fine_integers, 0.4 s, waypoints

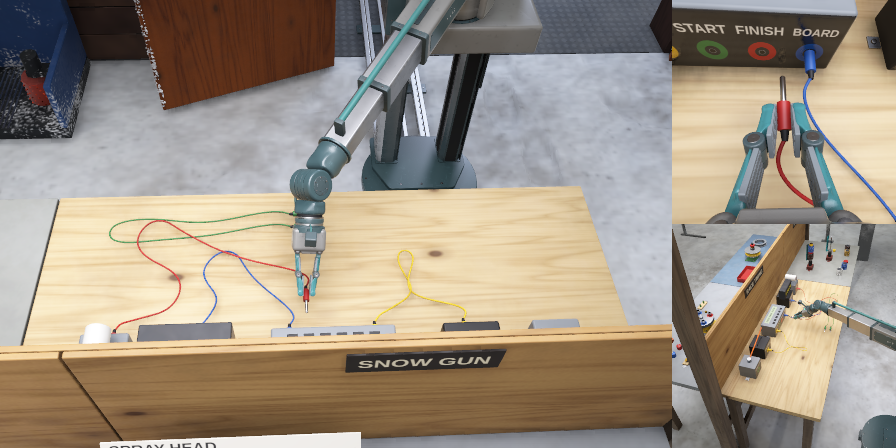R 848 -434 79, 75 -7 -65, 0 -99 10, 13. Base. Camera 1583 -430 1328, -59 4 -81, 5 100 2
84768,-43414,7934,27725,691,12615,1258,0,0,0

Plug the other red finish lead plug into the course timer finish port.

88164,-41179,5479,27697,567,12594,0,4,-2,1
